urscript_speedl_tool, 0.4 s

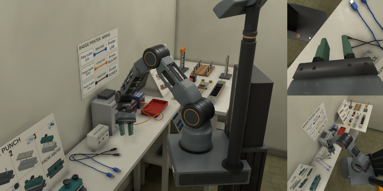R -86 870 1468, 11 74 -66, -90 -21 -38, 34. Base. Camera 978, 0 41 91, 100 0 0

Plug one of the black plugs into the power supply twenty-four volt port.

speedl(in_tool([0.026, 0.041, 0.044, 0.96, 0.17, -0.80]), a=5)
rq_move(163)
set_base([0.000, 0.000, 0.000])
